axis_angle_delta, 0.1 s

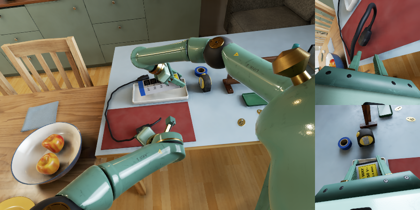R 559 -449 68, -52 -50 -70, -70 72 0, 50. L 531 -131 32, 68 -18 -71, -72 2 -69, 36. Camera 249 94 615, 43 -51 -75, -82 -56 -10

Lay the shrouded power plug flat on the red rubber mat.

right position: 0.0 0.0 0.1; rotation: 0.62 -0.78 0.09 0.5; gripper: 3.9
left position: -3.3 2.9 0.1; rotation: 0.70 0.51 0.51 0.4
